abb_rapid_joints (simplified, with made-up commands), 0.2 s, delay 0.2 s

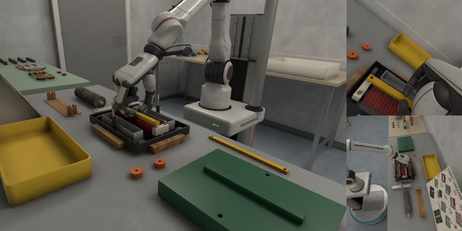R joints -13 3 115 -29 31 23, 624 111 879, 1 -1 -100, 100 -3 1, 0, tips 25 51 154, 26 81 156, 9 64 89, -14 60 80, -31 60 72. Torso joints 362. Camera 1016 686 1145, -65 -67 -35, -73 68 4
MoveAbsJ [-12.6,3.4,115.3,-28.9,30.7,22.6], v10, fine, tool0;
g_MoveTo 0.1;
Set_thumb [24.5,51.2,153.8];
Set_index [25.7,81.1,156.2];
Set_middle [9.3,64.0,89.1];
Set_ring [-14.4,60.2,79.8];
Set_little [-31.3,59.6,72.4];
Set_torso [361.6];

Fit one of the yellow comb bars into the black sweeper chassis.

MoveAbsJ [-12.6,3.9,116.0,-29.5,29.2,24.0], v20, fine, tool0;
g_MoveTo 0.0;
Set_thumb [25.6,60.0,149.7];
Set_index [27.8,72.6,152.5];
Set_middle [9.3,64.1,89.1];
Set_ring [-14.7,60.5,79.6];
Set_little [-30.7,59.6,72.2];
